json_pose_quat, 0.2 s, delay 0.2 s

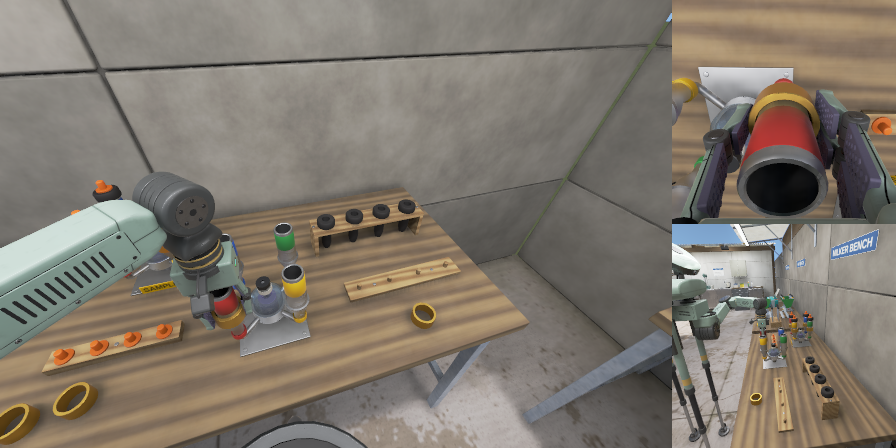R 551 93 161, 0 0 -100, 0 100 0, 54. Base. Head -17 40. Camera 238 -24 596, 73 -22 -64, -29 -96 0
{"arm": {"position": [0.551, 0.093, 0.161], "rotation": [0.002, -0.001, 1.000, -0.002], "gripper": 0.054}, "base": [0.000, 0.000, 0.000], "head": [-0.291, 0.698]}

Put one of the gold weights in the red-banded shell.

{"arm": {"position": [0.552, 0.093, 0.158], "gripper": 0.046}, "head": [-0.270, 0.700]}
